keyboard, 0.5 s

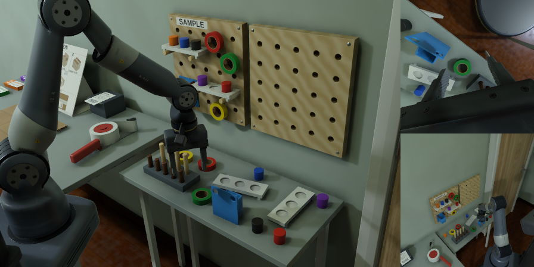R -80 624 934, 0 100 -1, -98 0 -21, 72. Camera 793, -4 48 87, 100 8 0

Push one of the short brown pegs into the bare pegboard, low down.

> a27 f46 w103 q14 x44
